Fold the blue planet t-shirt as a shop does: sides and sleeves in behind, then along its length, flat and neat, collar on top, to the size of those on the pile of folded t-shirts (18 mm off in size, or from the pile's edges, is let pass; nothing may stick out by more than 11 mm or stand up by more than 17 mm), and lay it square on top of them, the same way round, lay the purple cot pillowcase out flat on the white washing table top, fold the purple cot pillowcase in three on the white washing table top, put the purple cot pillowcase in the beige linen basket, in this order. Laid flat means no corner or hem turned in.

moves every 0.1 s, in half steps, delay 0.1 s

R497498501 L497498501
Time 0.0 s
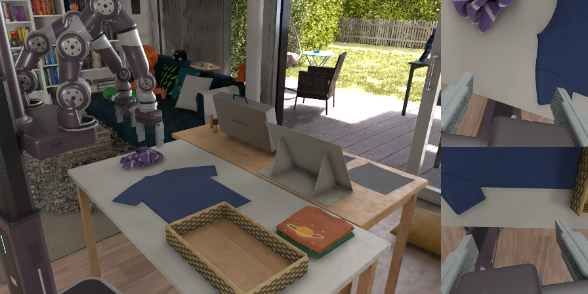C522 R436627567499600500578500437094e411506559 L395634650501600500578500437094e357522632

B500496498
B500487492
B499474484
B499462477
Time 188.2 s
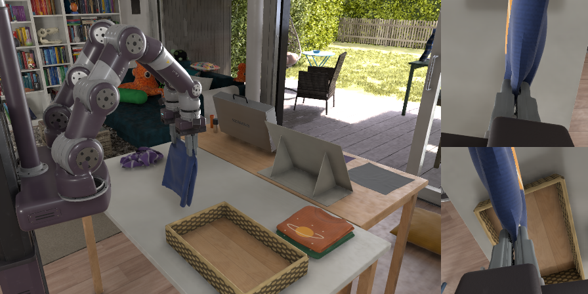C522 R480627539500600500588500547007e442528500 L463627571500600500412500453007e410527560

B532437520
L498498499500498500500 B531437519
B531439519
L498498499 B530442518
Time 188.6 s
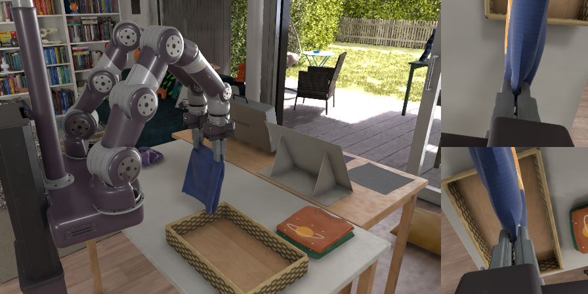C522 R507627527500600500585500553007e475528483 L488627557500600500416500446007e438527541

B528444517
B527447517
B525450516
B523454514
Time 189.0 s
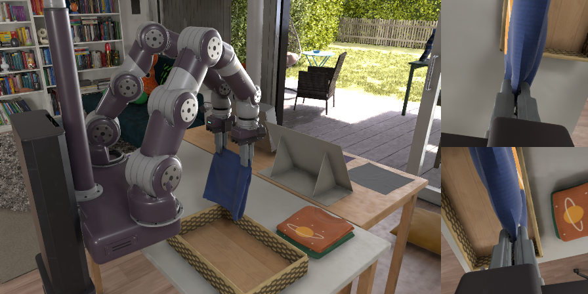C522 R526627519500600500582500557007e492528476 L506627548500600500418500442007e453527532

B521459512
B518464511
B515469510
B513474508
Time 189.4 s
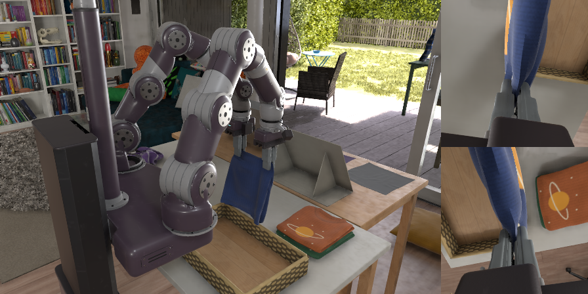C522 R543627513500600500580500560007e510528468 L521627542500600500421500439007e469527523

B510479507
B507485505
B505491503
hold
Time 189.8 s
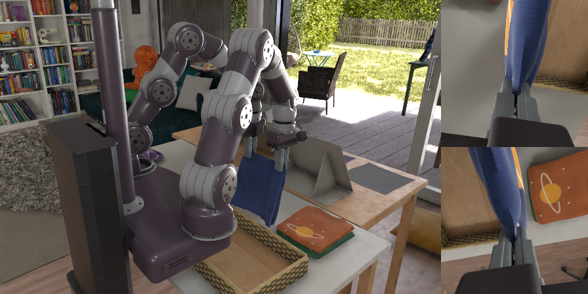C522 R551627511500600500578500562007e520528465 L529627538500600500422500438007e477527519

hold
hold
hold
R501498498500498500500
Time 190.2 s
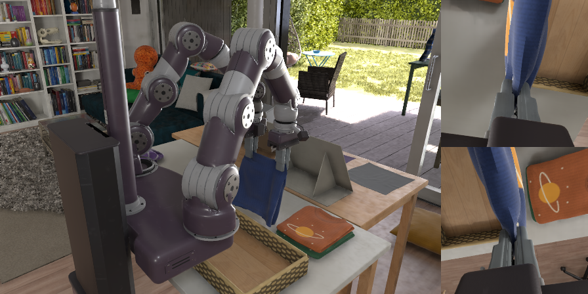C522 R551627511500600500578500562007e521528465 L529627539500600500422500437007e478527518

R501498498
hold
hold
hold
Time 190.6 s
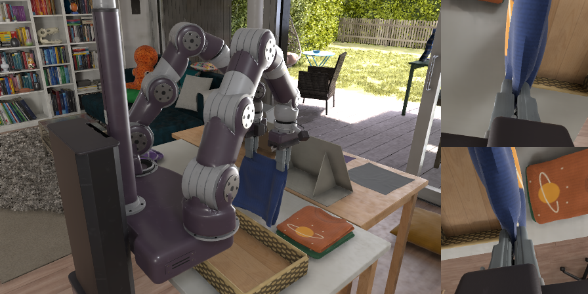C522 R551627511500600500578500563007e521528465 L529627539500600500422500437007e478527519

hold
R501498498 L499498497
R510498492 L509498494
R520498487501500498500 L520498487501500498500
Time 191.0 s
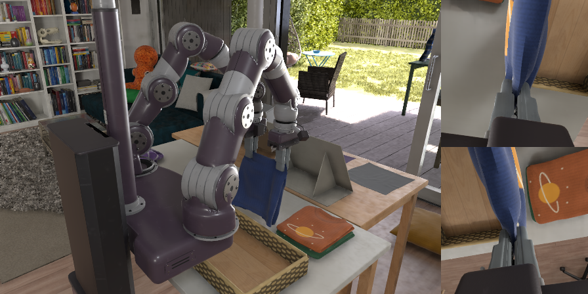C522 R551627511500600500578500563007e521528465 L529627539500600500422500437007e478527519

R533498481503500495500 L533500481503500495500
R543498477503500495500 L543498477506500494500
R551498475503500495500 L550498477506500494500
R555498476504498493500 L556500478504498493500
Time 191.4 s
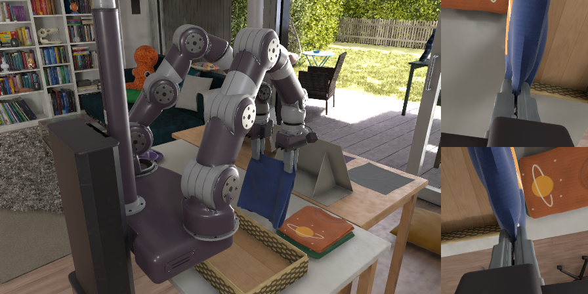C522 R558627508502600502578497562007e523528463 L536627535502600502422503438007e482529517

R557498481504498493500 L558500482504498493500
R556498486504500493500 L556498486504500493500
R554498489504500493500 L553498491504500493500
R549498493505500492500 L551500494504500493500
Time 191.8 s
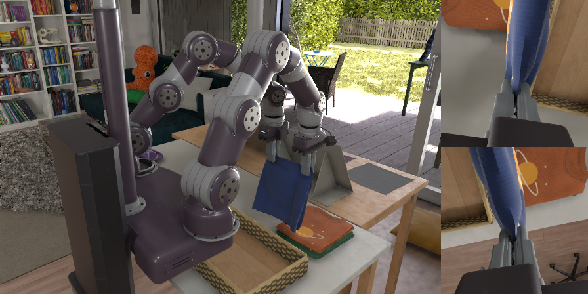C522 R571627503506600505578492563007e528529461 L549627531506600506422508438007e488534514

R548498499505500492500 L548500499504500493500
R547498501504500493500 L546498503505500492500
R543498506504500493500 L543498506505500492500
R539498510505500492500 L540498511505500492500
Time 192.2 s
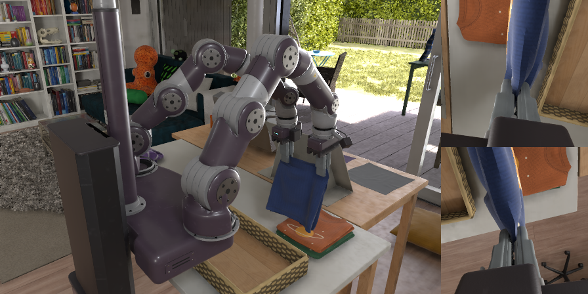C522 R583627503510599509577487562007e533531460 L561627531511599509423514438007e494539514

R537498516509500489500 L537498516509500489500
R538498522511500486500 L537498523511500486500
R540496527512500484500 L540498527512500484500
R541496533512500484500 L541500533512500484500
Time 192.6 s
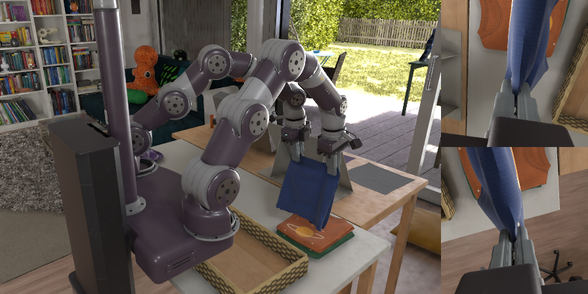C522 R593627507519597516576476561007e537534462 L571627535519597515424524440007e499544514

R543500537512500484500 L544500539512500484500
R544498539513500482500 L544500542513498482500
R544498542513500482500 L544498542513500482500
R543498541513500482500 L543498541513500482500
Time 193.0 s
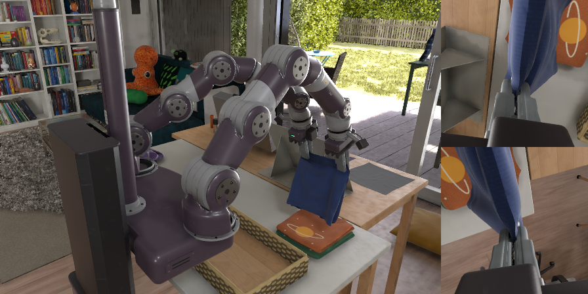C522 R602628514528593523573464558007e540537464 L580627542528593523427536442007e501548516

R542498538512500484500 L543498541513500482500
R542500538512500484500 L542500538514500485500
R546500540512500484500 L546502540514500485500
R547502541512500484500 L546504543512500484500
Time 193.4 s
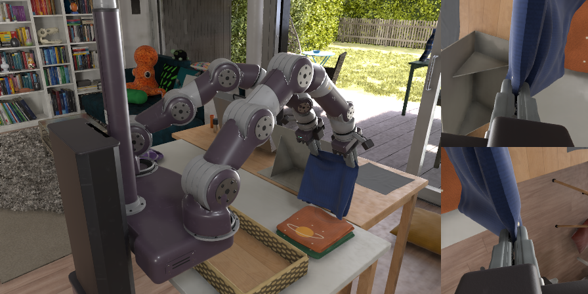C522 R613628523538587531568451554007e544543467 L591627550538587531432549446007e505554518

R547504539514500485500 L546506543512500484500
R542504538514500485500 L544506539512500484500
R535506531512500484500 L535508531511500486500
R526512523511500486500 L525512525511500486500
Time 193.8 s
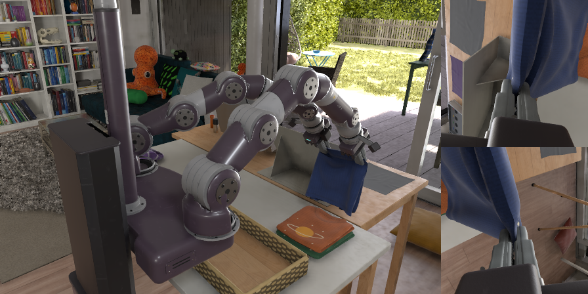C522 R623630532547580538562439549007e548551471 L601629559547579538438561450007e509564521

R515520517508500491500 L514524518509500489500
R508530510504500493500 L507532511
R502530504 L501530506502500497500
R499524502 L499524502
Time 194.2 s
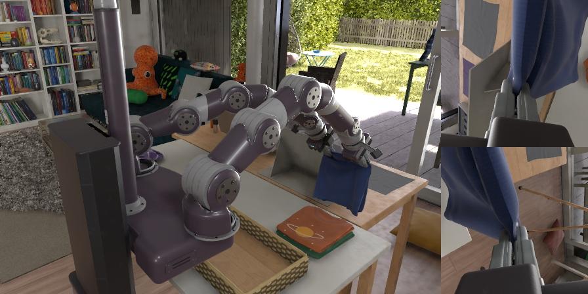C522 R628635536552574542558433546007e551557473 L606634563552574542442567454007e512571522

R497510501 L496512500
L496502500501500498500
R496496500501500498500
hold
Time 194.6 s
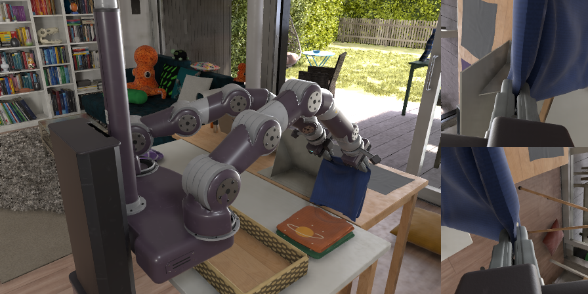C522 R628638536552574543558432546007e552559474 L606638564553573543443568454007e512573522

hold
R498498499
hold
L496496500
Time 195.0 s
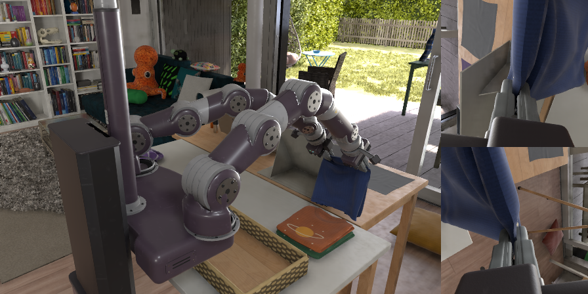C522 R628638536553573543557432546007e552559474 L606638564553573543443568454007e512573522

L493496500
hold
hold
hold
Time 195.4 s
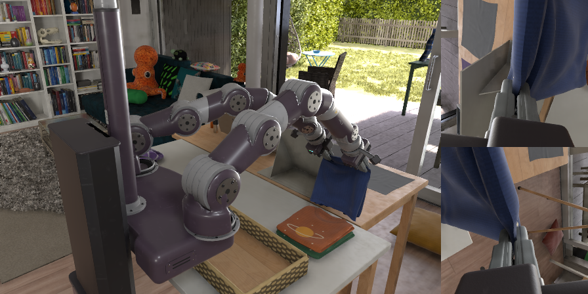C522 R628638536553573543557432546007e552559474 L606638564553573543443568454007e512572522

hold
hold
hold
hold
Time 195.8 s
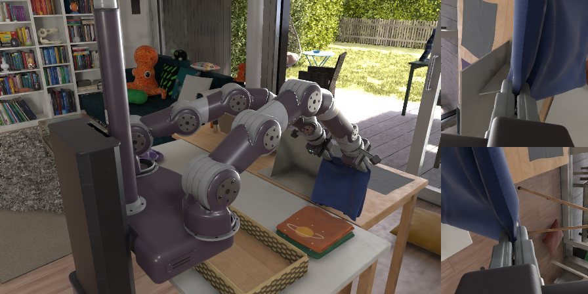C522 R628638536553573543557432546007e552559474 L606638564553573543443568454007e512572522

hold
R496504500 L496504500
R496512500 L494512499
R494518499503500499500 L492520497
R490522496 L490522496
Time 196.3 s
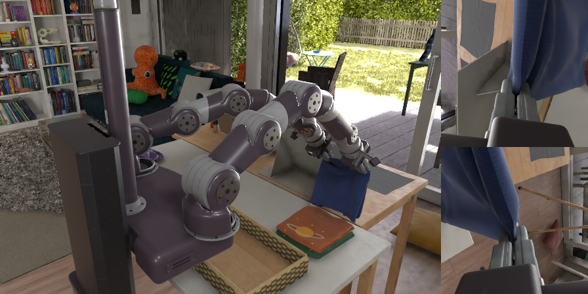C522 R628640536553573543557432546007e552560474 L606640564553573543443568454007e512573522

R486518492 L487518494
R483512489500500500500 L483512489
R477506483 L476506482500500500500
R472504478497500501500 L470504476499500502500
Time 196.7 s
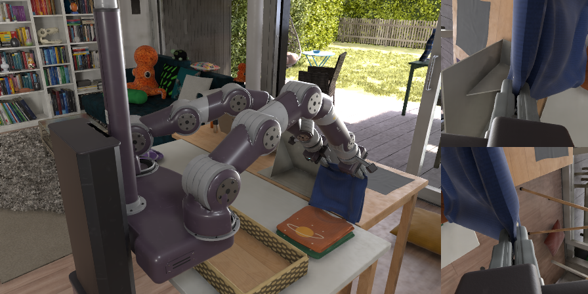C522 R625645534552573543558432545007e552560474 L603644562553573543443568454007e512572522

R471504475 L468502475
R473506476499500502500 L468504475499500502500
R473506479 L472506478
R472506480499500502500 L471510479499500502500
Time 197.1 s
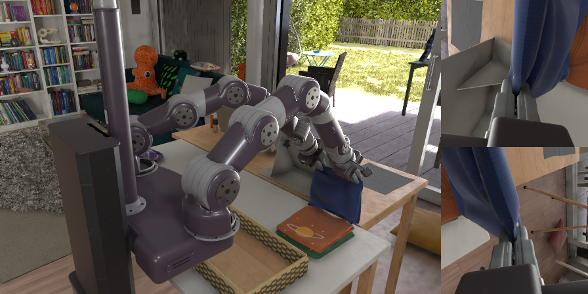C522 R620646529552574543558433546007e550556473 L597645557552574542442567454007e510566520

R472508480 L469508481499500502500
R474508481 L471508482499500502500
R472510480499500502500 L472510480
R474512481 L472512480499500502500
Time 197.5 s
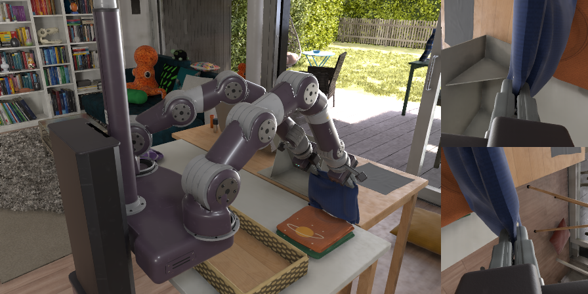C522 R614648525551575542559434546007e549553471 L592648553552575541441566453007e509562518

R476512482 L471514482
R476514482 L473514483
R476516482497500501500 L474516481499500502500
R476516482 L474518481
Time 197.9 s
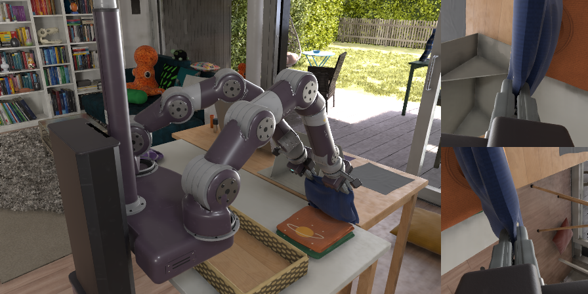C522 R609652521550576542559435547007e548552471 L587651548551576541441565453007e508560516

R476516482499500502500 L476516482
R478518482 L476518482499500502500
R478518482 L477518483
R477520483 L476520485
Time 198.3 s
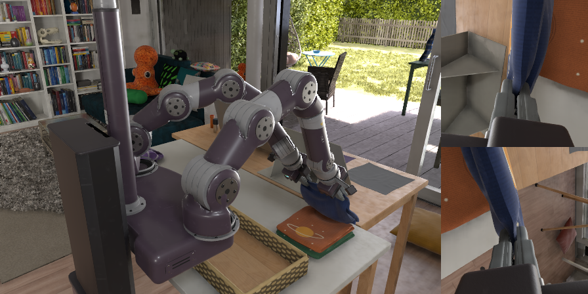C522 R604656517550577541560436548007e547552471 L582656544550577540440564452007e507560514

R479520485499500502500 L476520485
R479520485 L479520485499500502500
R482518487 L481518486
R484518488 L481518488
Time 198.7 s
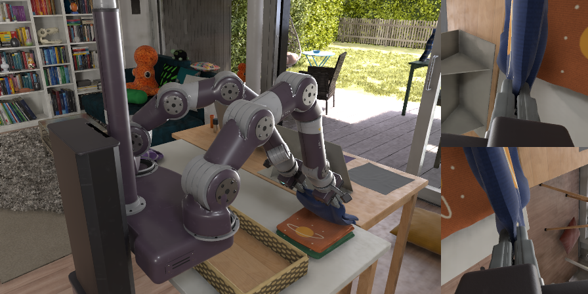C522 R600661514549577540561437548007e548554471 L578660541550577539439563452007e507561512

R485514490 L485514493
R490508494 L489510495
R495502497
R497500498
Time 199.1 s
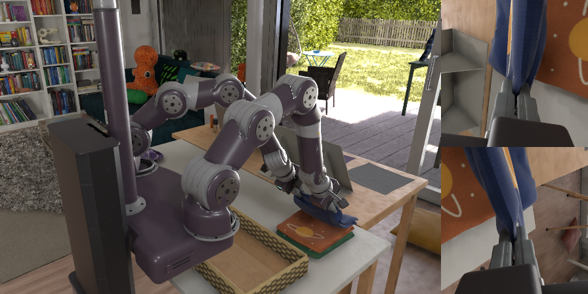C522 R598664512549577540561437548007e548556471 L576664539550577539439563452007e507563511

hold
hold
hold
hold
R497496501
hold
R497496501
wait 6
R495502497 L493502496
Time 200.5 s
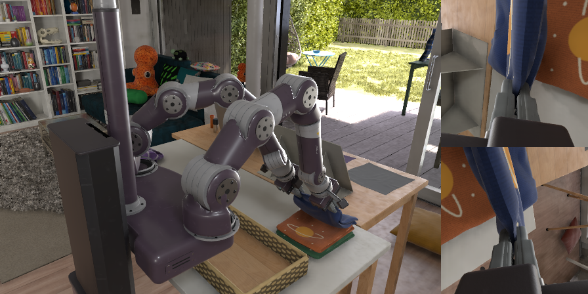C522 R598664512549577540561437548007e548556471 L576664539550577539439563452007e507563511

R490506494499500502500 L490506494499500502500
R486510492 L486510492
R483512489 L483514489
R481516486498500499500 L480516487499498502500
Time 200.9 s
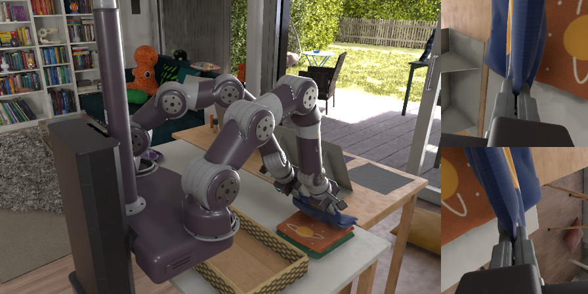C522 R596666511548578540561438548007e548556471 L574665538549578539439562452007e507564511

R481520486497500501500 L480520487
R481520488499500502500e501510503 L480522487499500502500e508510495
R480520487499500502500 L480520487
R481520486499500502500 L478520486499500502500
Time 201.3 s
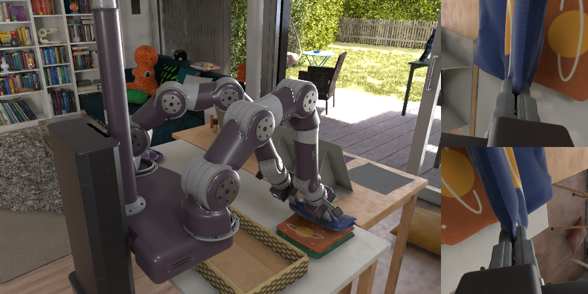C522 R593670508547579539562439549007e549559472 L571670535548579539438561451007e508565509

R481522486 L479522485
R482522487499500502500 L481522486499500502500
R481522486 L481522488496500502500
R481522488499500502500 L481522488
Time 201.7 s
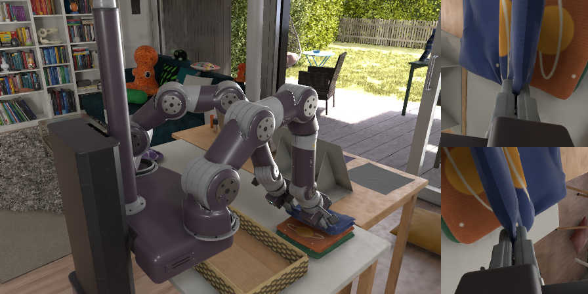C522 R589676505546580538563440550007e550562473 L567675532547580538438560450007e508568508

R481522488496500502500 L480522490498500503500
R482522487496500502500 L480524490498500503500
R484524488498500503500 L481524488498500503500
R485522490498500503500 L484522488498500503500
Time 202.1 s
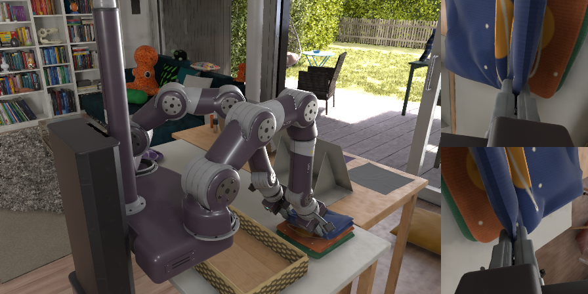C522 R585681502544582537564442551007e550565473 L563681530545582536436558449007e508571507

R485518490498500503500 L485518490498500503500
R488514493498500503500 L488514493498500503500
R492510495 L492510495
R493506496 L494506499497500501500
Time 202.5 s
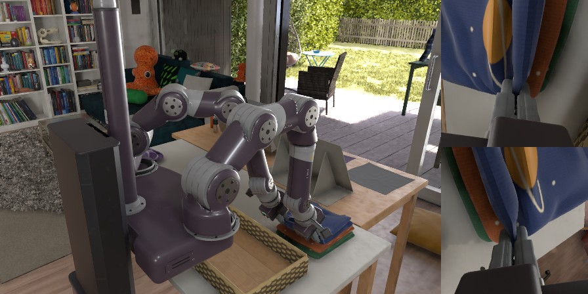C522 R583686500542583535566445552007e551569474 L561685527543583535435555448007e509574506

hold
hold
hold
Re508496510
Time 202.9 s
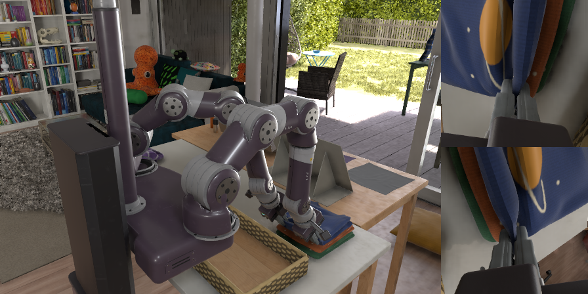C522 R582687500542584535566445552007e551570474 L560686527543584534435555448007e509574506

R500500500497500501500 L496502500
R500506500 L497508501499500502500
R499506502498500503506 L497508501498500503506
R497504501497500505500 L497504501496500507500
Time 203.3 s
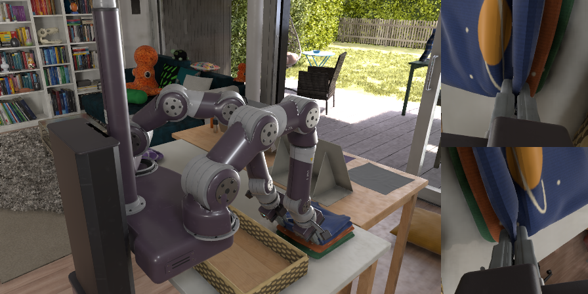C522 R583687500542584534566446552007e552570475 L560687527542584534434554448007e509575506

R500498500493500507519 L499498502493500507519
R500492500492500509500 L497492501492500509500
R496488500490500512500 L494490499490500512500
R490488494485500517500 L493490496487500518500
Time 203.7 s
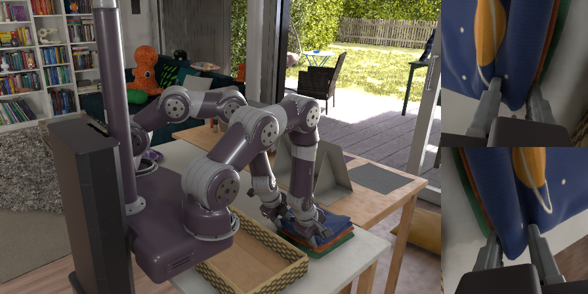C522 R583687500537588531569452555033e552568475 L560687527537588530431548445032e510574508

R488490493485500517500 L490492494486500519500
R488494493487500518500 L488492493485500517500
R490494494487500518500 L488494493486500515500
R489496491485500517500 L488498493487500518500
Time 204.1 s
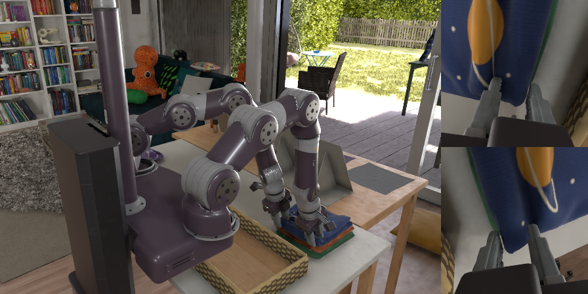C522 R581686498525594521574467559033e552564474 L559685526525595521426533441032e513569511

R486500489484500518500 L486500489486500519500
R486504489483500520500 L485502486483500520500
R488506490484500518500 L484506488483500520500
R490508494486500515500 L489510491485500517500
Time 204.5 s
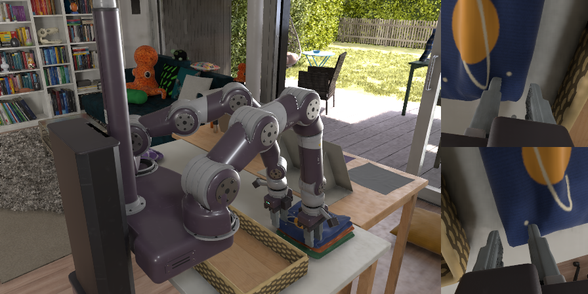C522 R578686496511599509577485562033e552564475 L556686524511599510423515438032e513570513

R493510496490500512500 L493512493488500511500
R493512496492500509500 L493510496492500509500
R495510497496500507500 L495510497494500506500
hold
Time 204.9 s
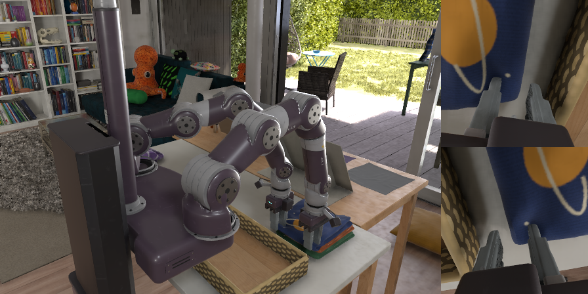C522 R577689495501600501578498562033e553568476 L555688523501600501422502438032e514575515

hold
R498500499
hold
hold
hold
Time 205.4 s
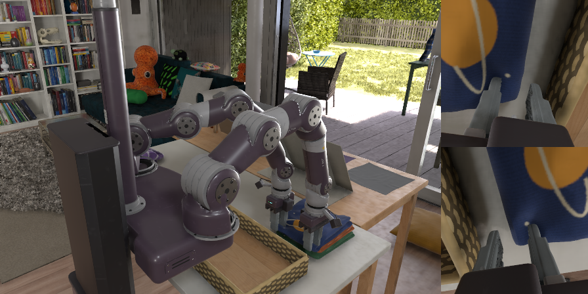C522 R577689495500600501578500562033e554569476 L555689523501600500422501438032e514575516

R497500501
hold
R498500499
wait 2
R498488499 L496492500
R498476499 L496480500
R498464499 L496466500
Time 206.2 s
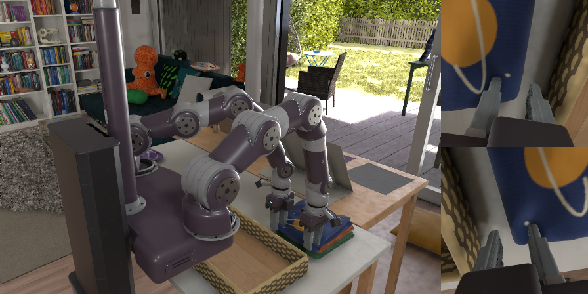C522 R577688495500600501578500562033e554568476 L555687523500600500422500438032e514575516

R497454501498500499513 L497454501500500500513
R502450501 L501450503
R506450501499500502528 L502450508500500500515
R518452504 L505452518
